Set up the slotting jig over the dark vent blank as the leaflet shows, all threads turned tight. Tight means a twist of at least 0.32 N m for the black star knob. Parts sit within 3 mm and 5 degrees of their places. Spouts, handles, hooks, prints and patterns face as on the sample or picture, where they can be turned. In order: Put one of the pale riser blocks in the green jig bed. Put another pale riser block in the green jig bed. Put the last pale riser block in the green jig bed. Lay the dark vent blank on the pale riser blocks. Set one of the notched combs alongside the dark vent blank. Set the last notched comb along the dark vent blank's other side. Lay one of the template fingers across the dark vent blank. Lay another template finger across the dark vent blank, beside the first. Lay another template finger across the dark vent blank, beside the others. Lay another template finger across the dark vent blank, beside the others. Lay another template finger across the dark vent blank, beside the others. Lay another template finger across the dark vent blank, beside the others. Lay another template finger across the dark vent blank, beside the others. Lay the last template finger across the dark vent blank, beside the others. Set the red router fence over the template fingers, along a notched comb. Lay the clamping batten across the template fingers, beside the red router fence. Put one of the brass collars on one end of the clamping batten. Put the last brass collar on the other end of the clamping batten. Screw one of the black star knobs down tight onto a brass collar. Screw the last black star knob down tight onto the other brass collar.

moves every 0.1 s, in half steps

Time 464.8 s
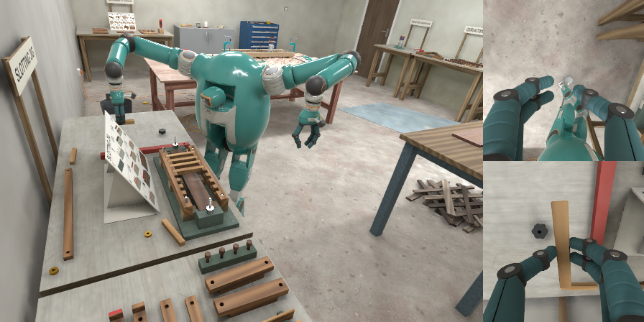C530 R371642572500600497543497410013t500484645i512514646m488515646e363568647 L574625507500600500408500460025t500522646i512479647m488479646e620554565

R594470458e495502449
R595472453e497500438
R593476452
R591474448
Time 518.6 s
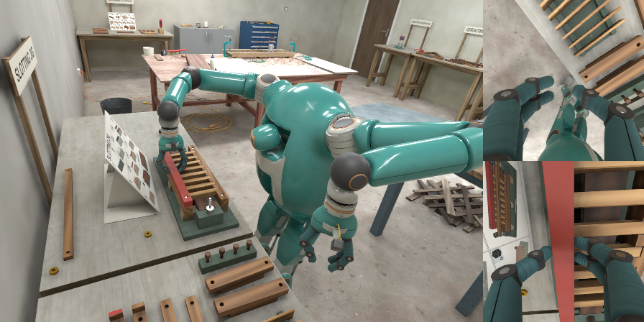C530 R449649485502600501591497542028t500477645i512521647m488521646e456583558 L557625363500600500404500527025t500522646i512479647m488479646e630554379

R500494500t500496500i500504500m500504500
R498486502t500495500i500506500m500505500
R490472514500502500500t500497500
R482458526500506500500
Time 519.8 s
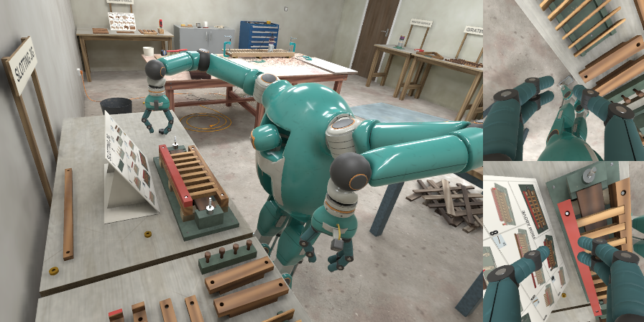C530 R429624517498600499599502516038t500472645i512527647m488527646e465569583 L557625363500600500404500527025t500522646i512479647m488479646e630554379

R456450584500528504500
R458450584500528504500
R460450586502528504500
R462450586502528504500
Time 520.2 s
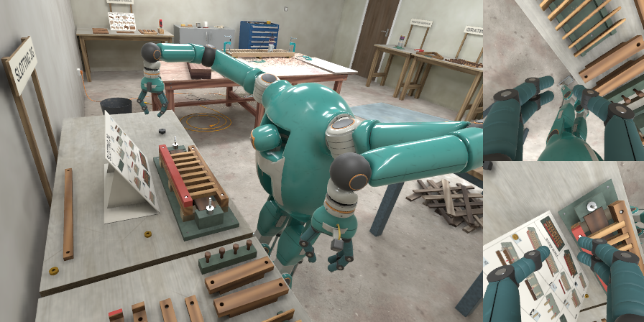C530 R419612538495600500600505492038t500472645i512527647m488527646e471565591 L557625363500600500404500527025t500522646i512479647m488479646e630554379

R462452588502530504500
R464452588502532504500
R466452584502534504500
R470456576502530504500e512486508
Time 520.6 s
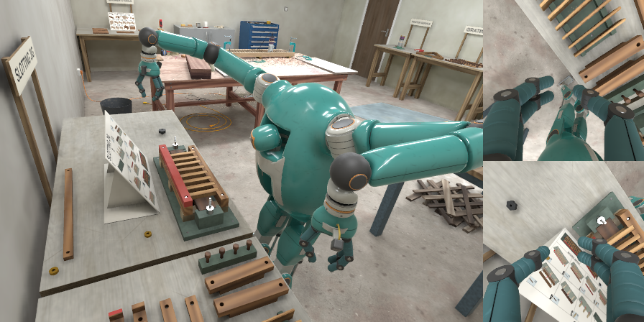C530 R411601556493600502595507468038t500472645i512527647m488527646e475563595 L557625363500600500404500527025t500522646i512479647m488479646e630554379

R478468558502522502500e510486504
R486480536502516502500
R494492516
R498498504
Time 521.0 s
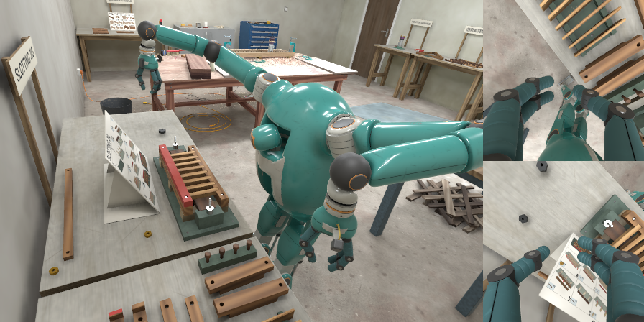C530 R409598563492600503591509459038t500472645i512527647m488527646e476561596 L557625363500600500404500527025t500522646i512479647m488479646e630554379

hold
hold
B500499501
R500500500 B498497505
B497494511
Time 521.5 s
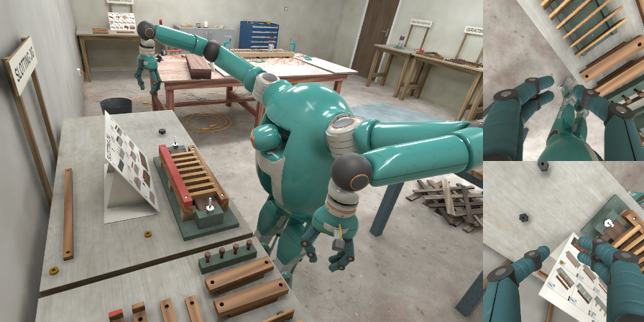C530 R408598563492600504591509460038t500472645i512527647m488527646e475561596 L558625363500600500403500526025t500522646i512479647m488479646e630554380

B495490518
B494486524
B492483529
B491480535
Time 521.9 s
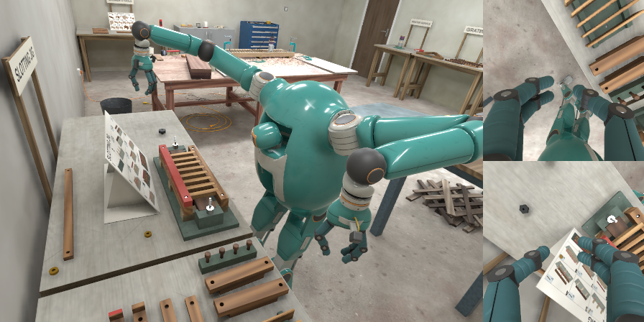C530 R403598557492600503594509468038t500472645i512527647m488527646e469561596 L569625370500600500402500518025t500522646i512479647m488479646e638554391

B490478540
B489475545
B487472549
B486469553
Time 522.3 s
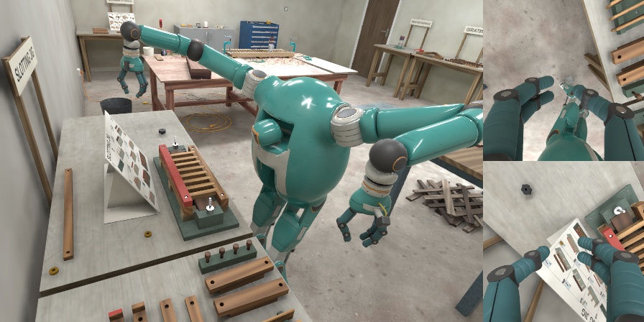C530 R397597547491600502597509479038t500472645i512527647m488527646e456561593 L584625381500600500400500506025t500522646i512479647m488479646e651554413

B486467557
B485465561
B485464563
B484463565
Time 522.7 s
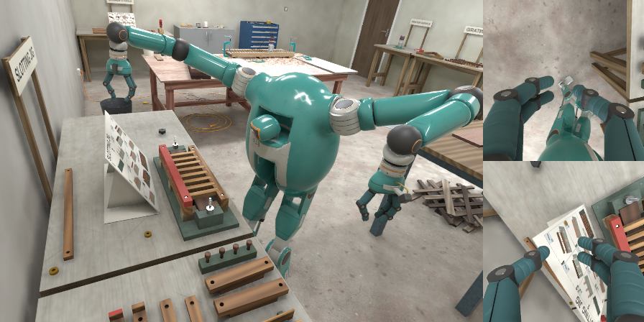C530 R389597530491600500600509500038t500472645i512527647m488527646e439561588 L605625406500600500401500486025t500522646i512479647m488479646e664554445

B484461568
B483460570
B483460570
B483460570
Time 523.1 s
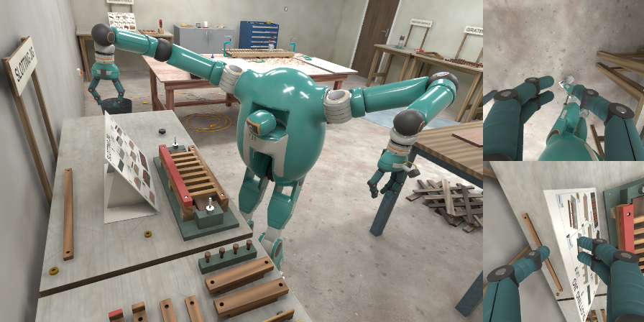C530 R384597511491600498598509520038t500472645i512527647m488527646e422561578 L622625435500600500406500465025t500522646i512479647m488479646e671554485

B483459571
B483460570
B484461568
B484462566
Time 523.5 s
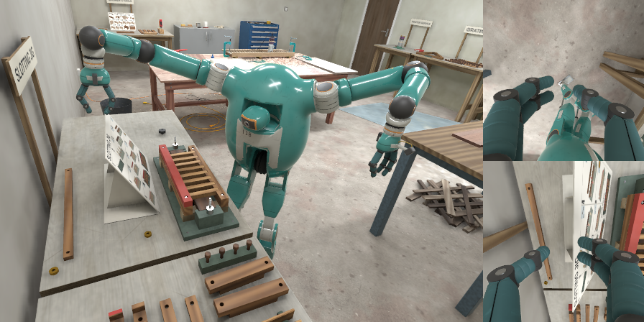C530 R384597491492600496591509540038t500472645i512527647m488527646e406561564 L632625466500600500415500447025t500522646i512479647m488479646e669554526

B484463564
B485465562
B486467558
B487469554
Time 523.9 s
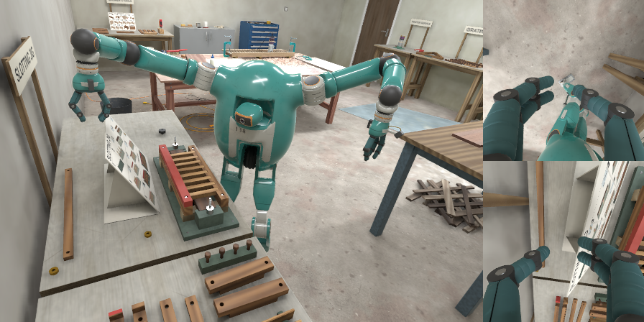C530 R386597474493600495582509556038t500472645i512527647m488527646e395561550 L635625495500600500427500432025t500522646i512479647m488479646e661554561

B487471551
B488474546
B489477541
B491479536
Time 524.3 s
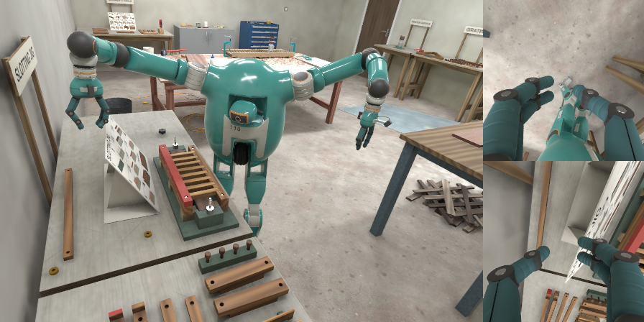C530 R391597462493600494574509567038t500472645i512527647m488527646e389561538 L634625516500600500436500423025t500522646i512479647m488479646e650554586

B492482531
B493486525
B495489519
B497493514
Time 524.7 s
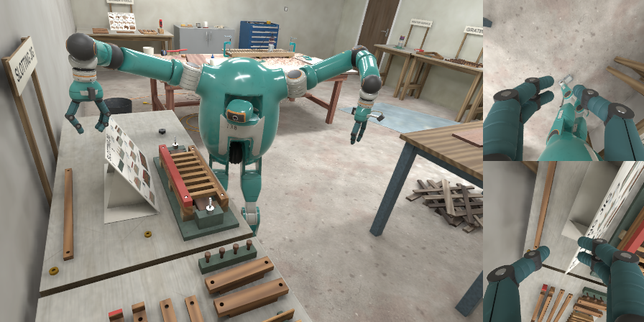C530 R393597456494600494569509572038t500472645i512527647m488527646e386561530 L633625527500600500442500419025t500522646i512479647m488479646e643554600

B498496508
hold
hold
hold
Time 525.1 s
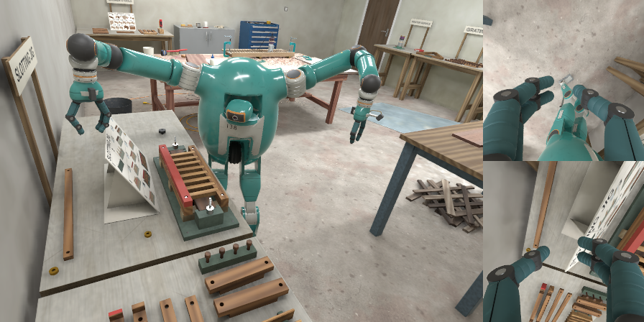C530 R394598455494600494568509572038t500472645i512527647m488527646e386561529 L633625528500600500443500418025t500522646i512479647m488479646e641554602

hold
hold
R487508498500506500500
R471518497498512501500
R450536496498518501500
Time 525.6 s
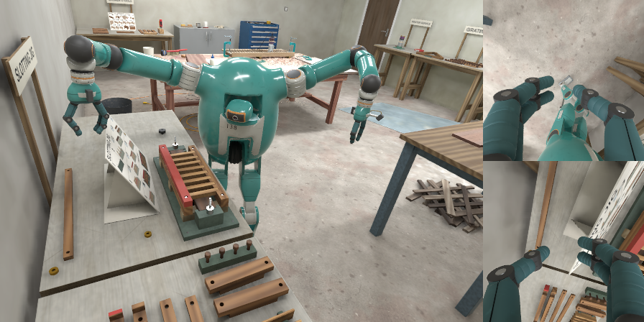C530 R391599455494600493571509569038t500472645i512527647m488527646e385561529 L633625528500600500443500418025t500522646i512479647m488479646e641554602

R431552497499522503500
R423568499499524503500
R426580501498522501500
R435588502498520501500
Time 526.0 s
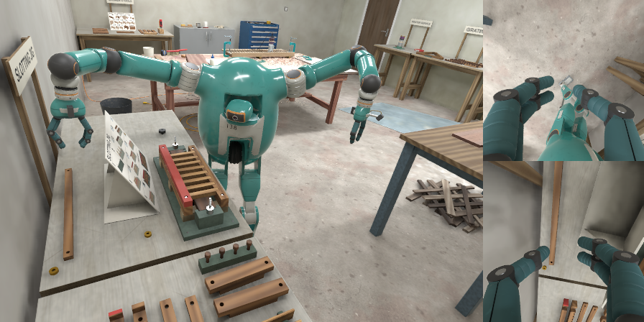C530 R378611454492599494581510558038t500472645i512527647m488527646e383566531 L633625528500600500443500418025t500522646i512479647m488479646e641554602

R444592503499516503500
R451598505499512503500
R459602504498510501500e496522499
R467604503498508501500e497528499
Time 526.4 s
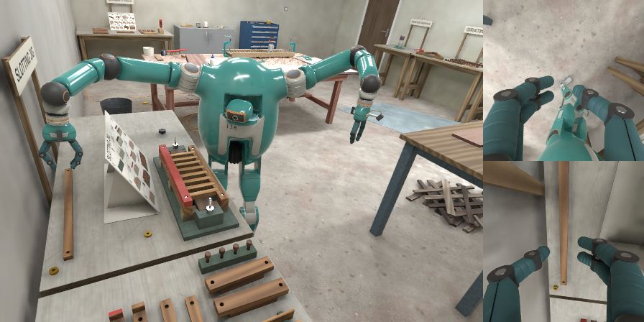C530 R365635455490599494587511548038t500472645i512527647m488527646e381572532 L633625528500600500443500418025t500522646i512479647m488479646e641554602

R475604502498508501500e499534492
R482600504
R490588501500502500500
R494564500498502501500
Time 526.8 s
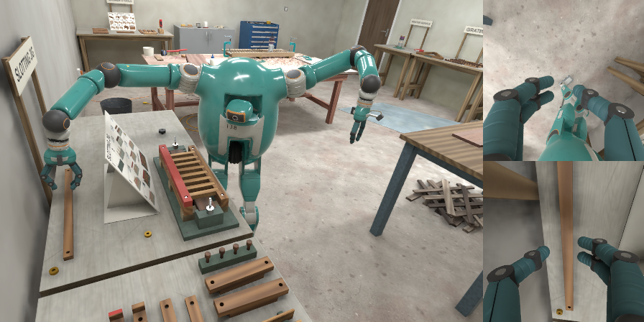C530 R360656455490599494589512544038t500472645i512527647m488527646e381579529 L633625528500600500443500418025t500522646i512479647m488479646e641554602

R498544501
R501526502
R500514500
hold
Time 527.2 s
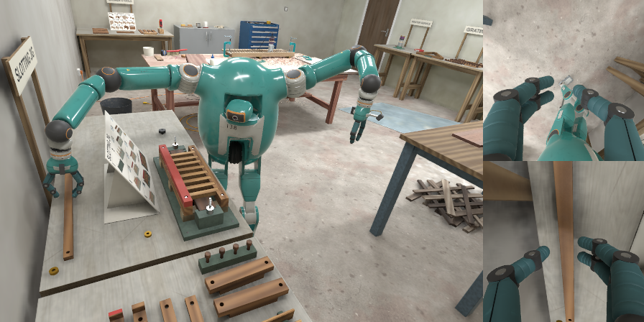C530 R360663455489599493589512543038t500472645i512527647m488527646e382582528 L633625528500600500443500418025t500522646i512479647m488479646e641554602

hold
hold
R503504497
R507510491
R507522489
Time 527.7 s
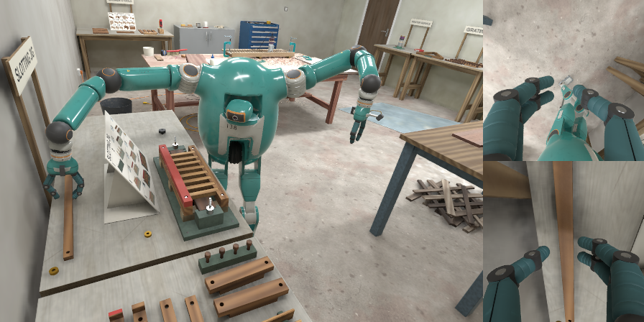C530 R361663454489599493589512544038t500472645i512527647m488527646e382583527 L633625528500600500443500418025t500522646i512479647m488479646e641554602

R505532490502498499500
R502536495
R501534497500500500500t500504500i500495500m500496500
R500524500t500505500i500494500m500495500
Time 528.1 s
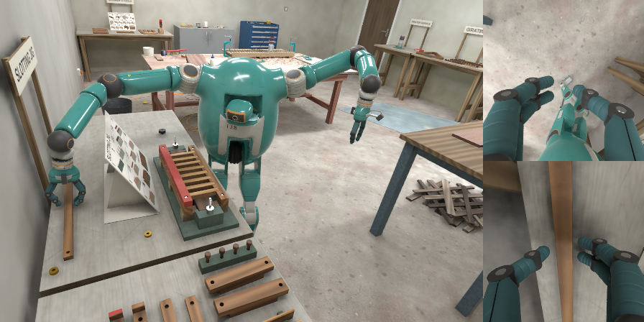C530 R361670453490599494589512544038t500472645i512527647m488527646e384588525 L633625528500600500443500418025t500522646i512479647m488479646e641554602

R500514500t500505500i500494500
R500506500t500505500i500494499m500495500
Rt500505500i500494500m500495500
Rt500505500m500495500
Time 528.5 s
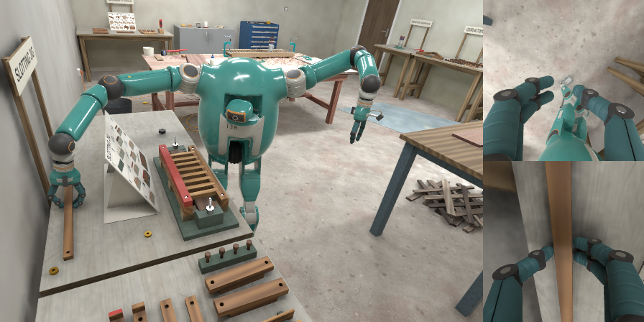C530 R362672453490599494589512544024t500479646i512520647m488521646e384589524 L633625528500600500443500418025t500522646i512479647m488479646e641554602

Rt500499500i500499500m500496500
Rt500501500i500499500m500499500
Rt500509497i500494498m500495498
R497500499t500517493i500489496m500490496
R498486501t500521491i500485494m500486495
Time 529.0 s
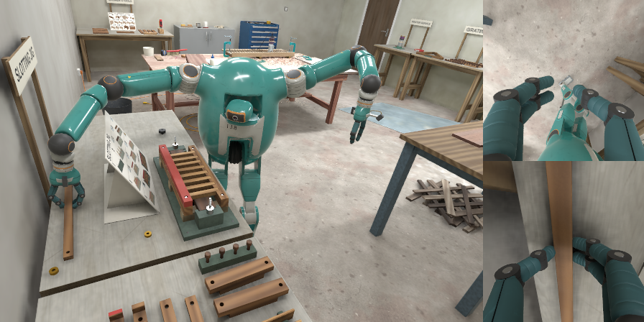C530 R361672453490599494589512544020t500481645i512519646m488518646e384589524 L633625528500600500443500418025t500522646i512479647m488479646e641554602

R500466500t500519492
R504434499i500484495
R506412498m500486495
R508398499e495448515
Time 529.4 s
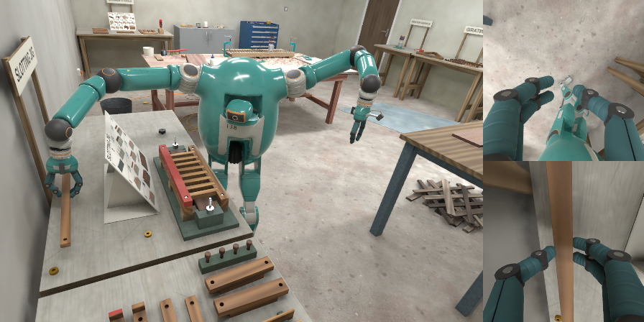C530 R362660453490599494589512544019t500482645i512518647m488519646e382583527 L633625528500600500443500418025t500522646i512479647m488479646e641554602

R512394498e497448516
R516392498e498454513
R521396499
R527392499500502500500
